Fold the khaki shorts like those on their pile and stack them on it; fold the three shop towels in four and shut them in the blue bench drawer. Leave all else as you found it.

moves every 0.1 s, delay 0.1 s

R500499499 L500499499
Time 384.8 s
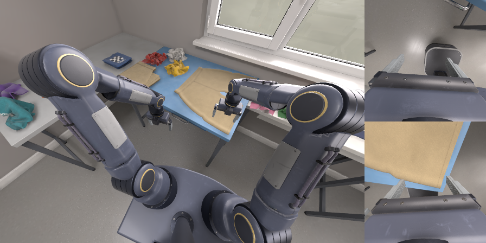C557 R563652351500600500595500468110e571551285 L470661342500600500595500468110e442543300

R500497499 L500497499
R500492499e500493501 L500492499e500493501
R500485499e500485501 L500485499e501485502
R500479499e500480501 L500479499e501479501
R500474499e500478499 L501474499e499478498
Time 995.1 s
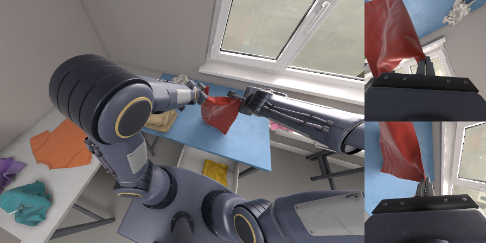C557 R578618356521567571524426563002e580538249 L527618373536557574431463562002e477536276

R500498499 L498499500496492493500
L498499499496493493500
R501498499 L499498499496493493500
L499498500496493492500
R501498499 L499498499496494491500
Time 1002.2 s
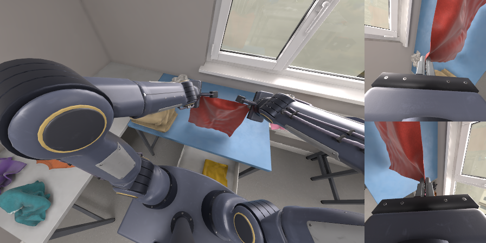C557 R582614342521571567524430567002e583538234 L524615362533566567490573433002e463534271

R498500475494500501500 L497500476493501503500
R497500476494500501500 L497500476492501504500
R496500477494500501500 L497500476492501503500
R495500477493500502500 L495500477492501503500
R494501478493500502500 L494500478492502503500
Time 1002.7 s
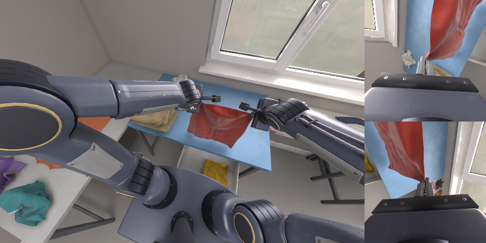C557 R581615328519579558525439575002e584539222 L522615348530577556484562423002e448535272

R494501479494500502500 L494501479492501503500
R493502480493500502500 L493503480491501503500
R493504481492500502500 L493504480491501503500
R493506481492500502500 L493506481491501503500
R494508481492500503500 L494508481491502503500
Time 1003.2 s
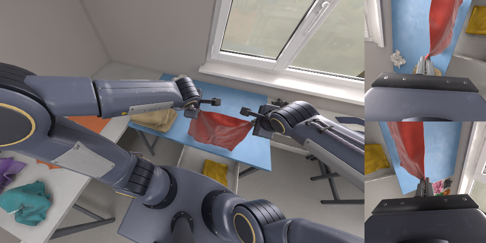C557 R578617318516587547527450582002e584540217 L519617337527587542479548415002e442536274

R494509481491500503500 L494510481491502503500
R494511481490500503500 L494511481491501503500
R494513481490500503500 L493512481490501503500
R494514481490500504500 L493513481490501503500
R494514482489500504500 L494514482490502503500
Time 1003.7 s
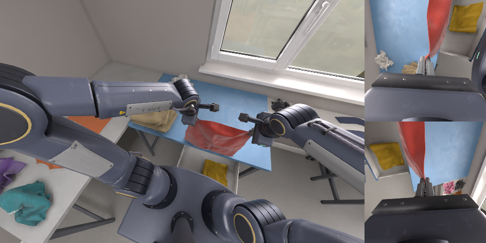C557 R575623308511594532530466589002e584540218 L516623327523594526474532409002e442536275

R494512485490500503500 L495513485491502503500
R495511487491500503500 L495511487492501502500e501501509
R496509489493500502500 L496509489494501502500e496502513
R498505494496500501500 L497505494497500501500
L499501497
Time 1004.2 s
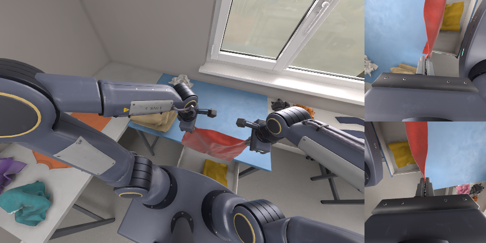C557 R572629301506598517531482593002e584539221 L514629321519597513471518406002e443536278

hold
R499499499
hold
hold
hold
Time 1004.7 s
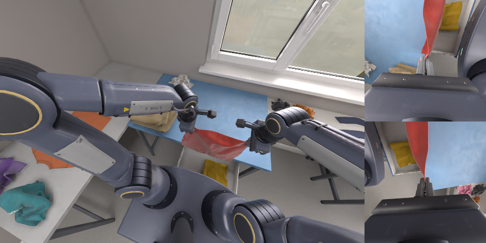C557 R572629301506598516531483593002e584539221 L514629320519597512471517406002e443536278

hold
hold
hold
hold
hold
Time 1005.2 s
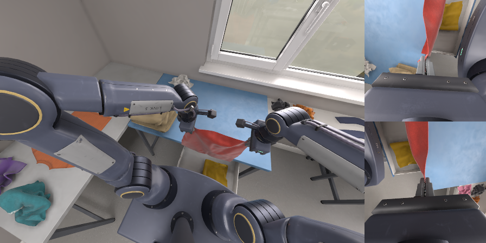C557 R572629301506598517531482593002e584539221 L514629320519597512471517406002e443536278

R502504507 L502504507e507500506
R505508515 L504508515e514499512
R507511519 L506510519e516500515
R506510519 L506510519e516500515
R506509518 L505510518e515501515
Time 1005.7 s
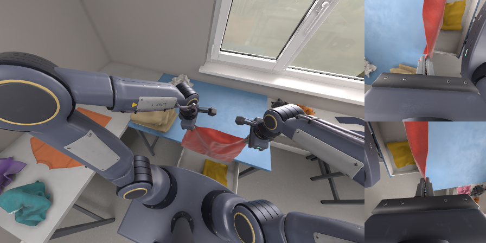C557 R574633307506599516531483594002e583538231 L516633327518598512471517406002e449536283

R505509517 L506509517e514502515
R505510518 L506509518e514503516
R506510518 L506509518e514503516
R507509518 L506509518e514504516
R506509518e496501523 L506509518e513505516
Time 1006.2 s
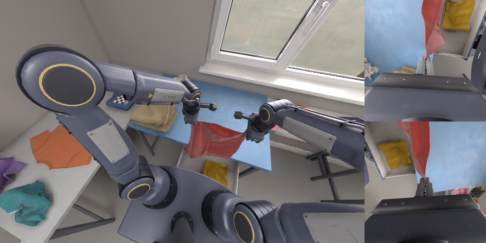C557 R578638317506599516531483594002e583538243 L519638337519598512471517406002e456537292

R506509519 L506509519e511506518
R505509519501500500500 L505509519501500500500e509507519
R506510518 L505509519e507508520
R506509519501500500500 L506510519501500499500e506509521
R506509519502500499500 L506510519501500499500e505510521
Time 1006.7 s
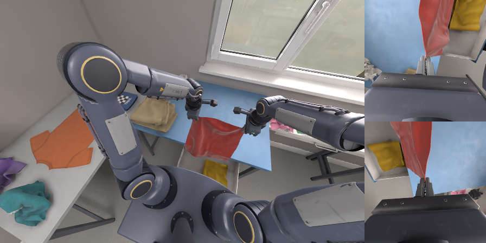C557 R581643328506598517531482593002e582540255 L523643347519597513471518406002e461541302

R506510519 L506510519502500499500e505510520
R506510518502500500500 L506509519e504511519
R506510518502500500500 L506510518502500500500e504512520
R506510518502500499500 L506511518e503512520
R505511518 L505511518502499499500e503512520
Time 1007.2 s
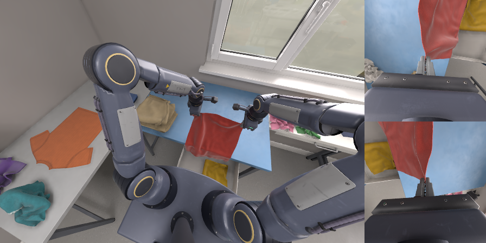C557 R585649338506598520531479593002e582544266 L526649358519597515471520406002e463547312

R505512518502500499500 L505512518502499499500e502513519
R505513517503500499500 L506513517503500499500e503514518
R506513517503500499500 L506513517503500499500
R506512517503500499500 L505512517503499499500
R505512517503500499500 L505512517503499499500
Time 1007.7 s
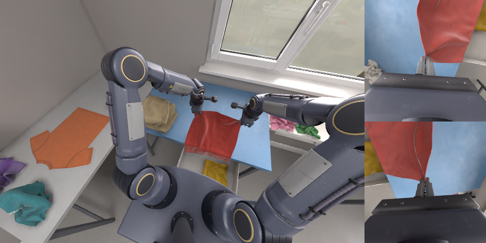C557 R588656347508597523530476592002e582548274 L529656367521596519472524407002e465553320

R506512517504500499500 L505512517503500499500
R506511518504500499500 L506511518503500499500
R506510519504500499500 L506510519504499499500
R506509519504500499500 L506509519504499498500
R506509518504500499500 L506509518505500498500
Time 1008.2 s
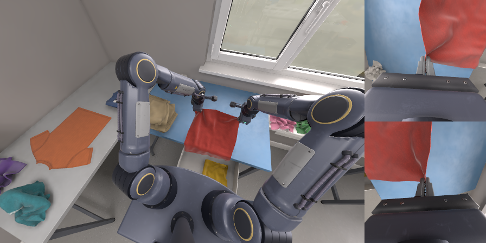C557 R591663358510595529530469590002e583555283 L533663378522594525474530408002e471559326

R506508519505500498500 L506508519505500498500
R506507519506500498500 L507507519505499498500
R506507519505500498500 L506507519505499499500
R507506520504500498500 L507506519505499499500
R507505521504500499500 L507505520504499499500
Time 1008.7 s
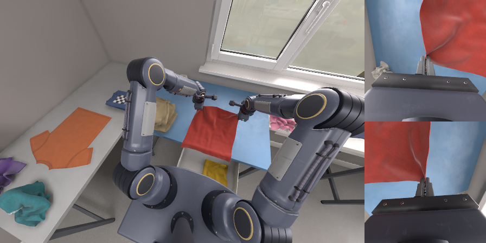C557 R595668369513592537529461587002e582561291 L536668388524591533476539411002e476565330

R506503520 L506503521503500499500
R507502521 L506502522
R507501523501500499500 L507501523
R508501524 L508501524
R508500525501500500500 L508500525
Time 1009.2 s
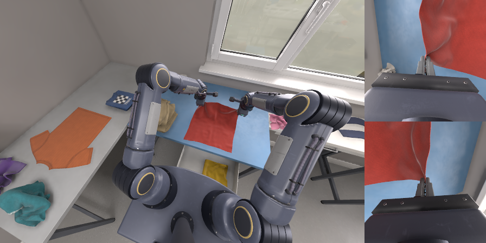C557 R599669380513591539528458586002e584567295 L540670399525590536477542412002e477571335

R508500524 L508500525
R508499523 L508499524
R505499515 L505499515
L501499504
hold
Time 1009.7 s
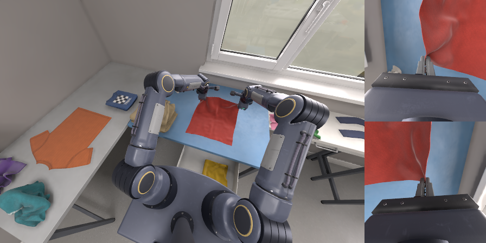C557 R603670392513591540529458586002e586576301 L544670412525590536476541412002e480582340

hold
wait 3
R499499499
hold
Le491509506
Le484514510
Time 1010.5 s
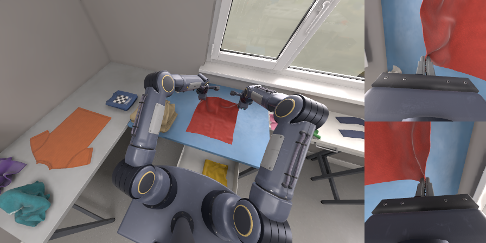C557 R603670392513591540529458586002e586576301 L544670412525590536476542412002e478583341

Le483517511
Le484518510
Le485520510
Le485522510
Le486523509
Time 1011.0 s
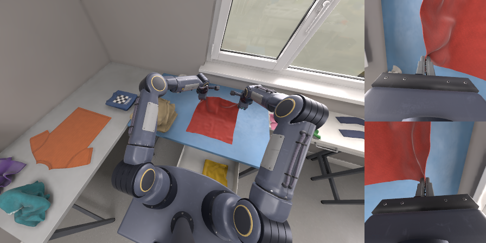C557 R603670392513591540529458586002e586576301 L544670412525590536477542412002e469592346

Le487525508
Le490527508
Le490530507
Le492531506
L500500499e494530504
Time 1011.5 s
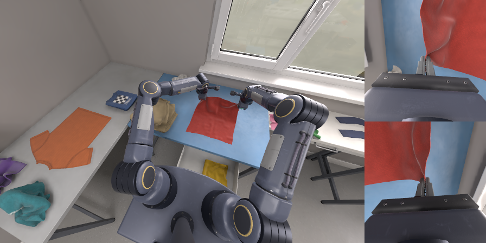C557 R603670392513591540529458586002e586576301 L544670412525590536477542412002e463606350

Le497530503
Le498534502
Re500502502 Le501534501
Le504534499
Le507533498
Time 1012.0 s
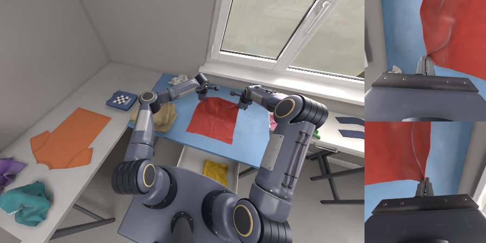C557 R603670392513591540529458586002e586576301 L544670412525590536477542412002e462623350

L500499499e509530497
L500499498e510530495
R497497492 L497497491e501522496
R494495482501500500500 L494495482501499499500e491514498
R492493476502500499500 L492494478502499499500
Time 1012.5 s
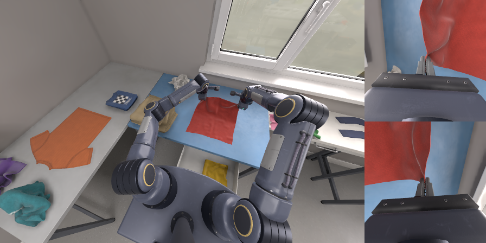C557 R602669390513591540529458586002e586573299 L543669409525590536477542412002e462636348

R492494476 L491495476502500500500
R492496477501500500500 L492496477502500500500
R493497478501500500500 L492497478
R493497479502500499500 L493498479501500499500
R494498479502500499500 L492499479502500499500
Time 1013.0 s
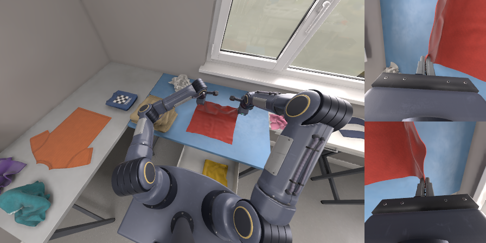C557 R598667378514589543528455585002e582563292 L539667398526588539478545413002e453639348

R493500480502500499500 L493500480502500499500
R493501479502500499500 L493500480502500499500
R494502480503500500500 L493502481502500500500
R494503480504500500500 L493504481503500500500
R494505481504500500500 L494505480503499499500e492511495
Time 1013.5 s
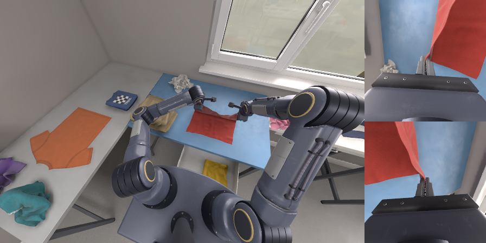C557 R595668369515587547528451583002e579558289 L536668389527586543479549415002e447641346

R494506481504500499500 L493506481503499499500e491513494
R495507482504500499500 L494507482502500499500
R494507482504500500500 L494507483502500499500
R495507483504500500500 L494507483503500499500
R495508482505500500500 L494508482503500499500
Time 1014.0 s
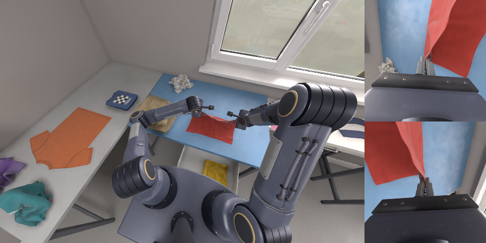C557 R592671358515583554527444578002e567555290 L532672378529583547481554418002e441648343

R495509483505501500500 L494509483503499500500
R495510484504501499500 L495510484502499500500
R495512485504500499500e486510511 L495511485502500499500
R495513484505500500500e490512513 L495513485503500499500
R496514485505500500500e490514514 L496513485503500499500
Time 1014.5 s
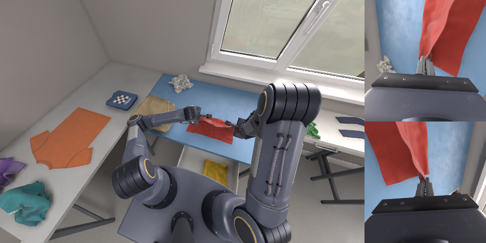C557 R589677350516578560527438573002e558559295 L529677370529580552482558420002e437653339

R495514486505500500500 L496514485503500499500
R496514487504500500500 L495514487
R497513488504500500500 L496513488
R497513489503500500500 L497513490
R497512490503500500500 L497512490501499500500
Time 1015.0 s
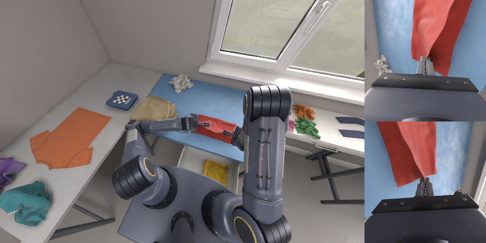C557 R587685343517573566527432568002e554568302 L527685363530578554483560422002e433659335

R497511491503500500500 L497511491
R498511492503501500500 L498510491500500500500
R498511493 L498510492
R498510493502500500500 L498510493
R498510493 L498510494
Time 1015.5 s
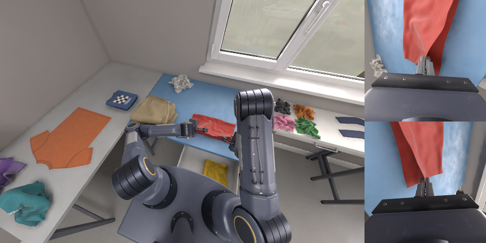C557 R586691340517570569528429565002e553576308 L525691359530578555483561422002e432662332

R499510494501500500500 L499509494
R499506496501500500500 L499506496
hold
hold
hold
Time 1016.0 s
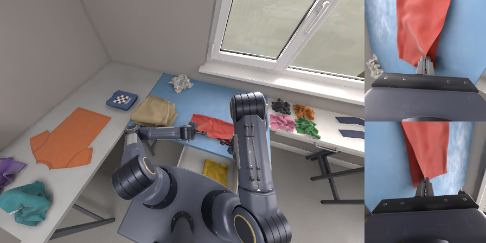C557 R585694338517569570528428564002e553580310 L525695358530578555483561422002e431664331

hold
hold
R501499500
hold
R501500499
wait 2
R500499499500500500510 L500499499500500500510
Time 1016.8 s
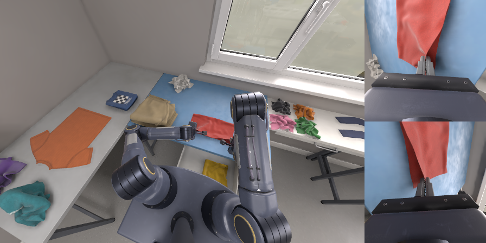C557 R585694338517569570528428564002e553580310 L525695358530578555483561422002e431664331

R500498499500500500515 L499499498500500500515
R500498498 L498499498
R500498497500500500524 L498498497500500500524
R500497497 L498498496499500500500
R500497496 L497497496
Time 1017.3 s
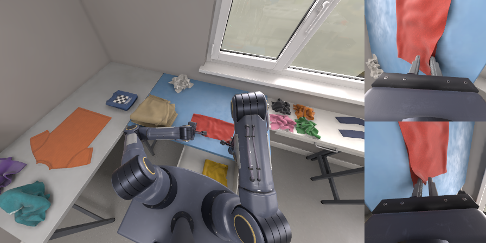C557 R585694337517569570528429564021e553579310 L524694357530579554483560422026e430663331

R500497493 L495497494499500501500
R499497489 L493496490499501501500
R498496484 L491495487498501501500
R498496480499500500500 L490494485498500501500
R499495482 L491493488498500501500
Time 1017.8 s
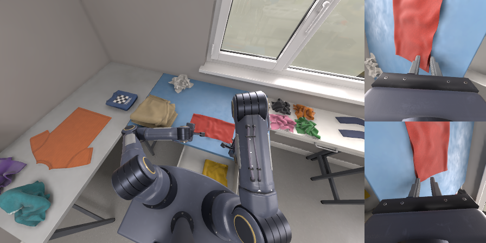C557 R585692332517570570528429564026e553579309 L521692353529580552482558420026e428663330

R500495487499500501503 L493492491497500501503
R501494493498499501500 L495492495497500501500
R502493496497499501506 L496491498497501501504
R502491499497498501500 L497490500496501501500e500496502
R503490500495497502508 L497489501496501502500
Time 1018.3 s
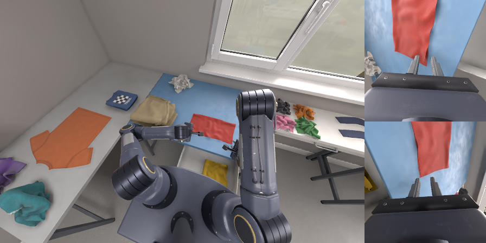C557 R585689327515573567528432568032e556573306 L517688350528584546480552417030e426661331

R503489501494496502500 L497489501496500502500
R503487501493496502500 L497487501496500502504
R502486501491495502500 L497486501496501503500
R502485502490494503505 L497485502496501503500
R503484504489493503500 L497484502495500503500
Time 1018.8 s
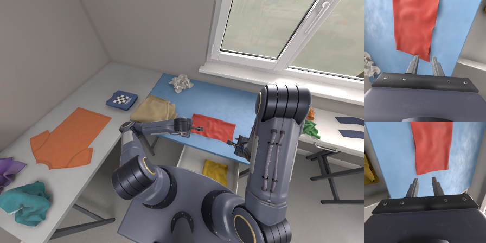C557 R586682329506582556524444579039e564558293 L515681351525589539477545414034e428656334

R504484505489493502500 L498485501495500503500
R505489504493496501500e537486471 L499490501
Re530495481 L500496500499501501503
R500499499e521500490
Re516501493
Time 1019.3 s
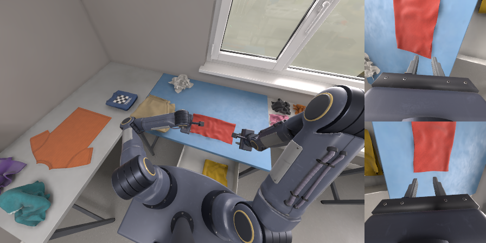C557 R588678330501588547520453586039e578551281 L515677352522591535475540412034e429652337

R499498500499499501503e518501491 L499498500500500500504
R500494503494496501500 L499493501498500501500
R503487507490494501505e546504470 L499486502496500502500
R507480511487492501500e549510470 L499482503495500503500
R507478514486491501500e538513481 L499482503494501504500e507481510
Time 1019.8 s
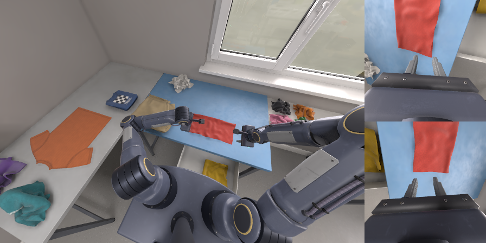C557 R589673334497593536513465593044e597553269 L514672353520593530474535410038e431648339

R502484510489493502500e520510494 L499487502e504483508
Re507505500 L499494501499500501503
hold
hold
hold
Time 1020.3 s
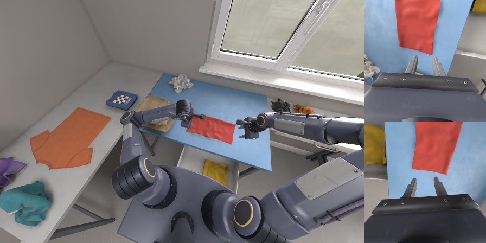C557 R590669336493596526508474596044e602555268 L514669354518595527472531409041e432644341

hold
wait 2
L503485500501500500504e501479507
L507470500502500499510e503463512
L509463500503500499500e505456512
L509464500503499499505e506460509
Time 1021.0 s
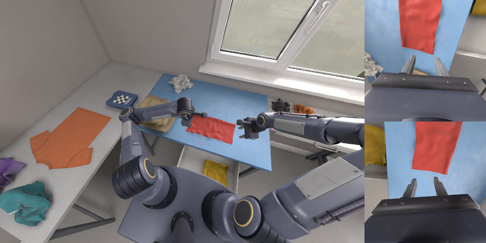C557 R590669336493596526508474596044e602555267 L515663354518594528472532410051e432636344

L508463501503499499500e507463507
Re501501501 L508467500503500499500e504463504
L505478500e502472501
hold
hold
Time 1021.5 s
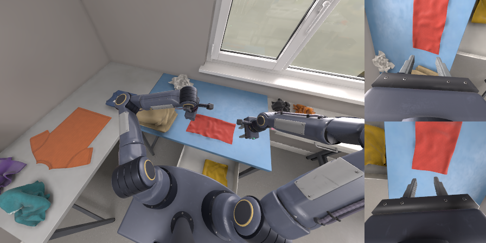C557 R590669336493596526508474596044e602556268 L519646354519592533474537411056e435616347

hold
L500499499
L501499499501501500500
L504500499502503500500
L508501500504505501500e506494501
